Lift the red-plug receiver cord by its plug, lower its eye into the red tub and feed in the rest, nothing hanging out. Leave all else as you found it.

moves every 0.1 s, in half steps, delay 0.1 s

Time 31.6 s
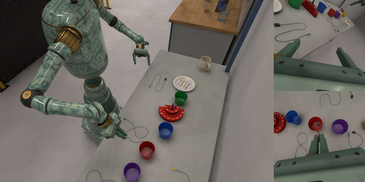C549 R479704354557581487476501403006e378652378 L506728522509540409409466476110e445684611

R571514423498502491500
R582512448496502493500
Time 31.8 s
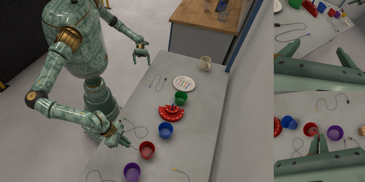C549 R483706344558580487476501403006e384652375 L506728522509540409409466476110e445684611

R588510467495500491500
R590508489496500493500
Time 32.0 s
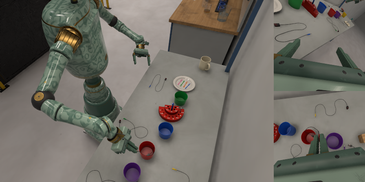C549 R494708337561578485476500403006e393650372 L506728521509540409409466476110e445684611

R590508511498502491500
R587510535
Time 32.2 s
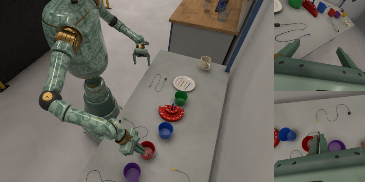C549 R503709337562577484476500403006e402648371 L506728522509540409409466476110e445684611

R582514561
R562514581500498500500
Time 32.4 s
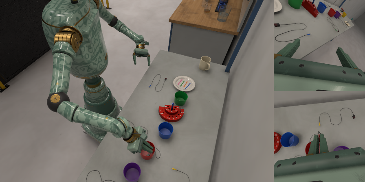C549 R512711341564575484475500403006e409652372 L506728521509540409409466476110e445684611

R540516596500498503500
R509518600501500507500
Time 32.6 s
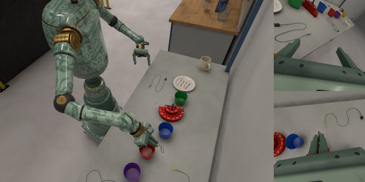C549 R518713349563576484476500403006e414657374 L506729521509540409409466476110e445684611

R480520598504500510500
R453522582505500514500
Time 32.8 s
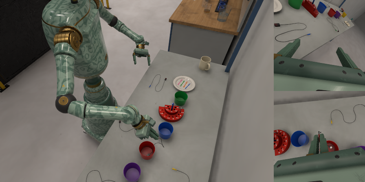C549 R519714357562577484475500403006e414659375 L506728522509540409409466476110e445684611

R430524563505498517500
R413526535506498519500
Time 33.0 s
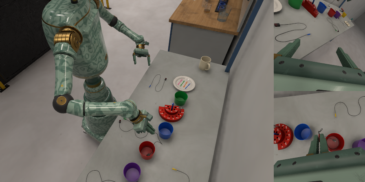C549 R515716366558580485475500403006e412658374 L506728522509540409409466476110e445684611

R404526500506500519500
R413526468506500519500
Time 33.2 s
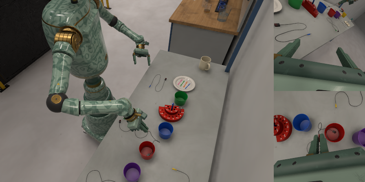C549 R503720371552584487476500403006e407654372 L506728522509540409409466476110e445684611

R432524442505500517500
R460522423502500514500
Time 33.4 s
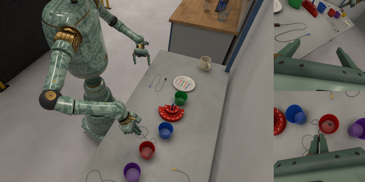C549 R496722368548587488476500403006e404646370 L506728522509540409409466476110e445684611

R488522412502500511500
R516522416501500507500
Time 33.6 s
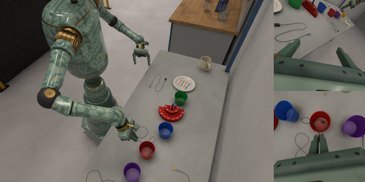C549 R491725358542590489476500403006e404642369 L506728522509540409409466476110e445684611

R539522430
R558524451500500503500
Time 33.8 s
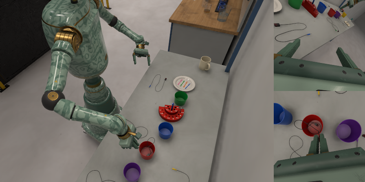C549 R494727350540591491476501403006e406647370 L506728522509540409409466476110e445684611

R570522473
R571522498
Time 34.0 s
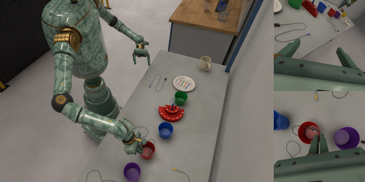C549 R500730345539592491476501403006e412655373 L506728521509540409409466476110e445684611

R564522521497500503500
R547522538498500504500
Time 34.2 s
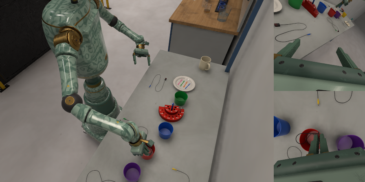C549 R506732345539592491476501403006e420660376 L506728521509540409409466476110e445684611

R528522550500502506500
R504526550501500504500
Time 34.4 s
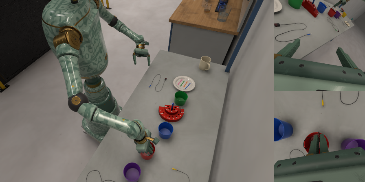C549 R512735350537592491476500403006e426663379 L506728522509540409409466476110e445684611

R485530543501500504500
R472532528501500504500
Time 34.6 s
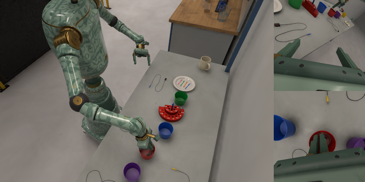C549 R512738355536593491476500403006e427665380 L506728522509540409409466476110e445684611

R470534511501500504500
R475538499501500504500
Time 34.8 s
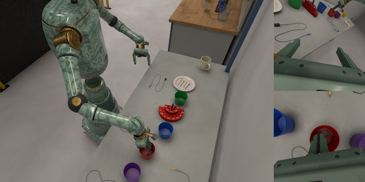C549 R509742357534594491476500403006e425666380 L506728522509540409409466476110e445684611

R482540492
R489538491
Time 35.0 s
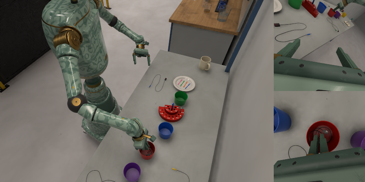C549 R507745357533594492476500403006e424667381 L506728522509540409409466476110e445684611

R493536490
R497528494
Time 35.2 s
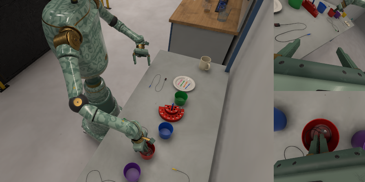C549 R505750356532594492476500403006e425669382 L506728522509540409409466476110e445684611

R499512496
hold
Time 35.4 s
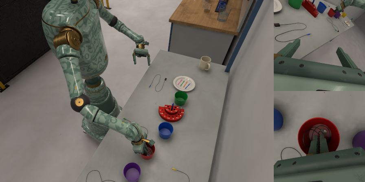C549 R505753355532594492476500403006e426670383 L506728522509540409409466476110e445684611

hold
hold
hold
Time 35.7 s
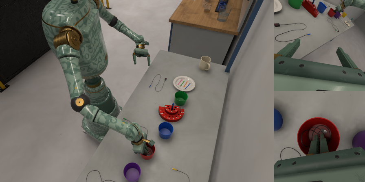C549 R505753355533594492476500403006e426671383 L506728522509540409409466476110e445684611

R500500500500500500511
hold
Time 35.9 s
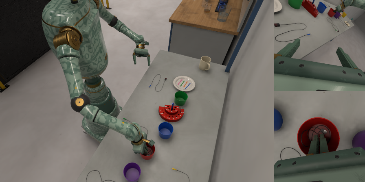C549 R505753355532594492476500403007e426671383 L506728522509540409409466476110e445684611

hold
hold
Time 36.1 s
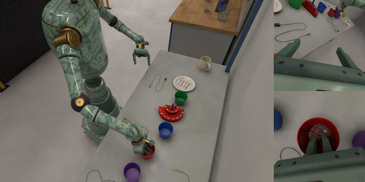C549 R505753355532594492476500403017e426671384 L506728522509540409409466476110e445684611

R499490501
R496472501
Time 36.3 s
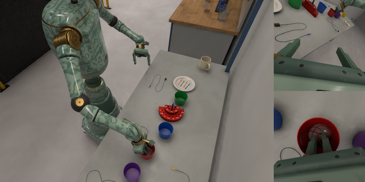C549 R505753355532594492476500403017e426671384 L506728522509540409409466476110e445684611

R493450501
R490432501e469466471
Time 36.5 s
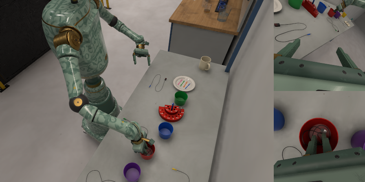C549 R505749355532594491476500403017e425669382 L506728522509540409409466476110e445684611

R486418502500500497500e459456467
R480410505499500493500
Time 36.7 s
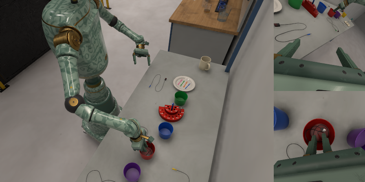C549 R504741355533594491476499403017e422666379 L506728522509540409409466476110e445684611

R470412505498500486500
R464424505494500476500
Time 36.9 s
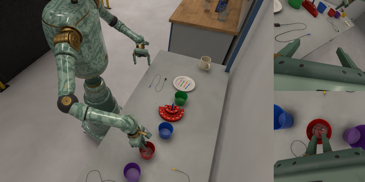C549 R502732356536593490475499403017e416660375 L506728522509540409409466476110e445684611

R461438505493500471500e444382464
R469452514496498477500e492350470
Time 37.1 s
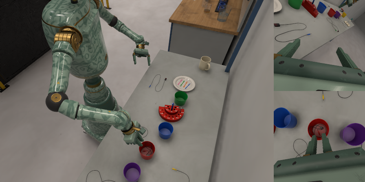C549 R498724356545589487475499403017e408651371 L506728521509540409409466477110e445684611

R473462518498498483500e533342483
R467466514499500487500e527374497 Le500500500
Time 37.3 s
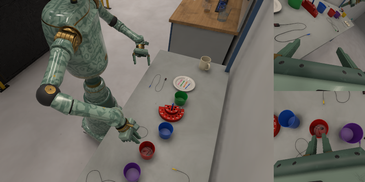C549 R495720357551585486475498403017e406636368 L506728521509540409409466476110e445684611

R461474513502498493500
R466478507
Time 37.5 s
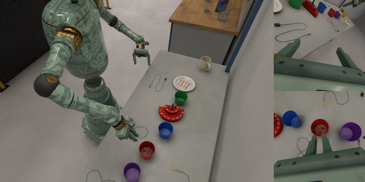C549 R491716359555582485476499403017e410622367 L506729522509540409409466476110e445684611

R480490502
hold
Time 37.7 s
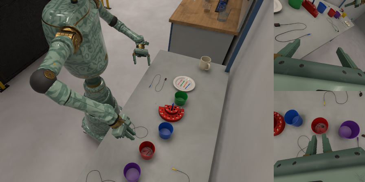C549 R488714359556582486476500403017e409616368 L506728522509540409409466476110e445684611

hold
R500500500
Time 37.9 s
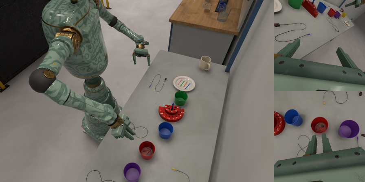C549 R488715359555582486476500403017e409616368 L506728522509540409409466476110e445684611

hold
hold
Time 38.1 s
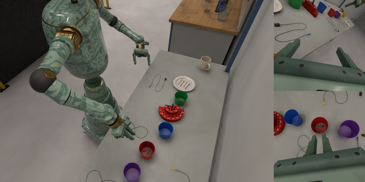C549 R488715359555582486476500403017e409616368 L506729522509540409409466476110e445684611

hold
hold
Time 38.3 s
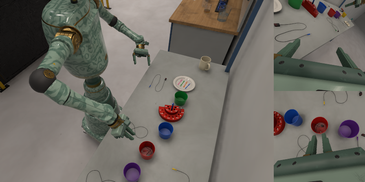C549 R488715359555582486476500403017e409616368 L506728522509540409409466476110e445684611

hold
hold
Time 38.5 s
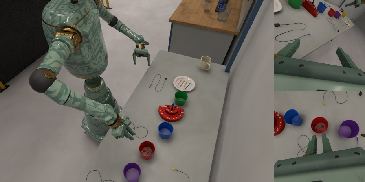C549 R488715359555582486476500403017e409616368 L506728522509540409409466476110e445684611

hold
hold
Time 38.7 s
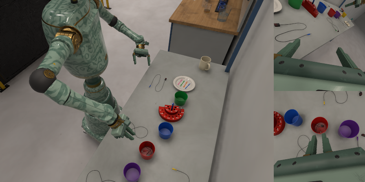C549 R488715359555582486476500403017e409616368 L506728522509540409409466476110e445684611

hold
hold
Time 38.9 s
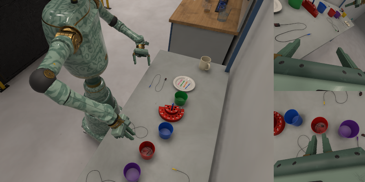C549 R488715359555582486476500403017e409616368 L506728522509540409409466476110e445684611

hold
hold
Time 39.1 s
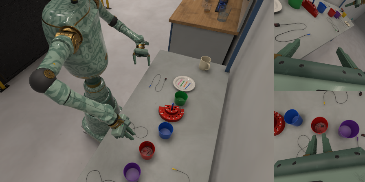C549 R488715359555582486476500403017e409616368 L506728522509540409409466476110e445684611

hold
hold
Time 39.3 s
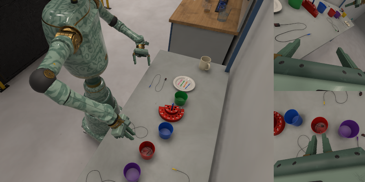C549 R488715359555582486476500403017e409616368 L506728522509540409409466476110e445684611

hold
hold
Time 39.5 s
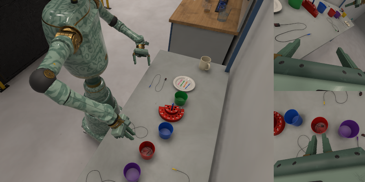C549 R488715359555582486476500403017e409616368 L506728522509540409409466476110e445684611

hold
hold
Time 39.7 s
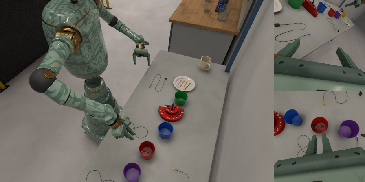C549 R488715359555582486476500403017e409616368 L506728522509540409409466476110e445684611

hold
hold
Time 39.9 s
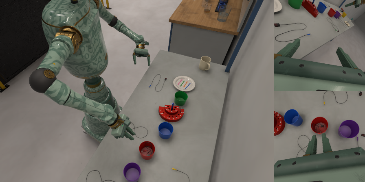C549 R488715359555582486476500403017e409616368 L506728522509540409409466476110e445684611

hold
hold
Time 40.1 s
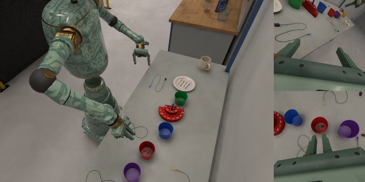C549 R488715359555582486476500403017e409616368 L506728522509540409409466476110e445684611

hold
hold
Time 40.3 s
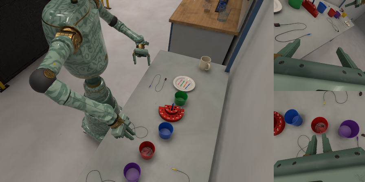C549 R488715359555582486476500403017e409616368 L506728522509540409409466476110e445684611

hold
hold
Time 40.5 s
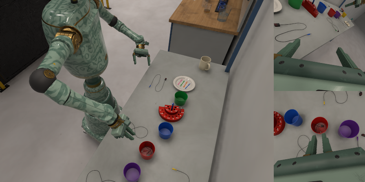C549 R488715359555582486476500403017e409616368 L506728522509540409409466476110e445684611

hold
hold
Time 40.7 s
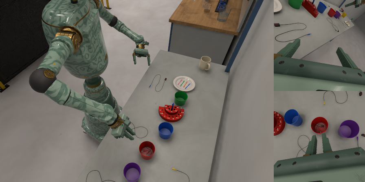C549 R488715359555582486476500403017e409616368 L506728522509540409409466476110e445684611

hold
hold
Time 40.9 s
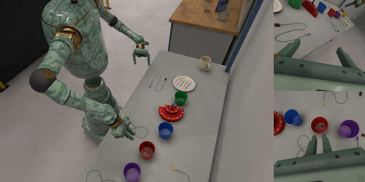C549 R488715359555582486476500403017e409616368 L506728522509540409409466476110e445684611

hold
hold
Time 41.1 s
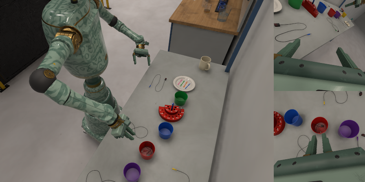C549 R488715359555582486476500403017e409616368 L506728522509540409409466476110e445684611

done
